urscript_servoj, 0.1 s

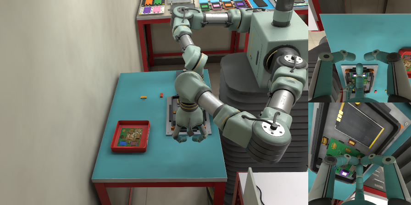R joints 100 -4 -101 105 -110 91 80, 351 109 35, 0 0 -100, -100 -1 0, 7, tips 0 -11 132, 10 6 133, -11 6 132. L joints 95 70 -86 123 -124 119 44, 385 346 94, 0 0 -100, 86 51 0, 22, tips 0 20 132, 16 -10 133, -16 -10 133. Torso joints 254. Base. Camera 403 1055 825, 10 -78 -62, -99 -6 -9
servoj([1.7488, -0.0748, -1.7670, 1.8265, -1.9194, 1.5814, 1.3898]) # right
rq_move(242) # right
set_thumb([0.000, -0.011, 0.132]) # right
set_index([0.010, 0.006, 0.133]) # right
set_middle([-0.011, 0.006, 0.132]) # right
servoj([1.6666, 1.2165, -1.4948, 2.1498, -2.1639, 2.0800, 0.7667]) # left
rq_move(215) # left
set_thumb([0.000, 0.020, 0.132]) # left
set_index([0.016, -0.010, 0.133]) # left
set_middle([-0.016, -0.010, 0.133]) # left
set_torso([0.254])
set_base([0.000, 0.000, 0.0000])

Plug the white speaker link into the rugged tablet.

servoj([1.7374, -0.0778, -1.7774, 1.8246, -1.9298, 1.5725, 1.3960]) # right
rq_move(255) # right
set_thumb([0.000, -0.008, 0.130]) # right
set_index([0.004, 0.004, 0.129]) # right
set_middle([-0.004, 0.004, 0.127]) # right
rq_move(214) # left
set_thumb([0.000, 0.019, 0.132]) # left
set_index([0.017, -0.010, 0.133]) # left
set_middle([-0.017, -0.010, 0.132]) # left
set_base([0.000, 0.000, 0.0002])
